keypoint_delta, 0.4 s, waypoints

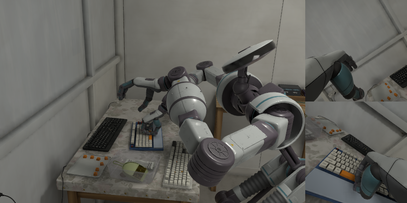R -8 843 1709, -1 100 -1, -99 -1 10, 0, tips 23 49 131, 29 63 132, 9 55 81. L -88 488 1325, -51 85 13, 83 53 -20, 77, tips 21 -9 153, 30 -107 154, 6 -107 154. Base. Camera 873, 0 34 94, 100 -1 0

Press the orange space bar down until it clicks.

R495489489498500500489499501t501492502i498511502m500499507 L497501501504502499496498501t500500500i500500500m500500500 B500500500
